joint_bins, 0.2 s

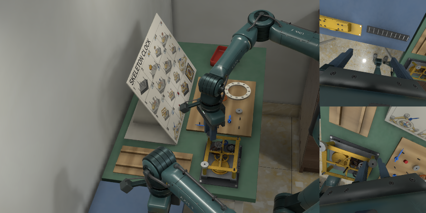R joints 95 29 -101 99 -87 81 -146, 455 -94 74, 0 0 -100, 57 -82 0, 29. L joints 97 51 -88 85 94 -98 34, 515 307 172, 0 0 -100, 0 -100 0, 110. Torso joints 336. Base. Camera 323 913 1139, 21 -70 -68, -97 -22 -7

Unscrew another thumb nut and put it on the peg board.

127 128 129 128 128 128 218 88 128 128 128 128 128 128 128 255 128 128 128 128
